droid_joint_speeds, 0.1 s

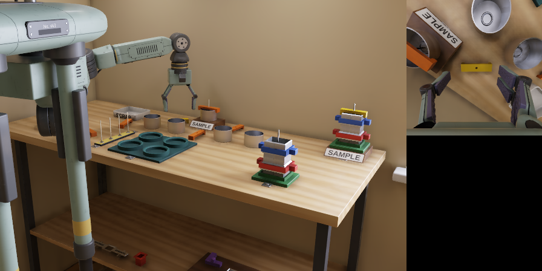R joints -32 103 83 80 78 99 97, 795 -93 63, 0 0 -100, -54 84 0, 96. Torso joints 580. Base. Camera -727 -808 483, 88 36 -30, 38 -93 1

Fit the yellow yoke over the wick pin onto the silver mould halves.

[-0.05, -0.05, 0.03, 0.08, 0.03, -0.05, -0.02, 0.20, -0.001, 0.000, 0.000, 0.00]
